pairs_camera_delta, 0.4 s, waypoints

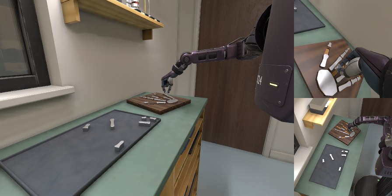R 113 -40 792, 2 97 26, -90 -10 42, 1, tips 14 30 105, 14 49 106, 5 37 58, -8 35 52, -18 34 47. Base. Camera 260, -2 -96 -26

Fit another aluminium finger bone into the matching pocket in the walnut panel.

position x=+6 y=-1 z=+1 rotation rx=+0.0 ry=-0.9 rz=-0.5 grip=-1 thumb thumb_x=+1 thumb_y=+4 thumb_z=-1 index index_x=+0 index_y=-3 index_z=+0 middle middle_x=+0 middle_y=+0 middle_z=+1 ring ring_x=+0 ring_y=-1 ring_z=+1 little little_x=+0 little_y=+0 little_z=+0 | base forward=+0 left=+0 turn_left=+0.0
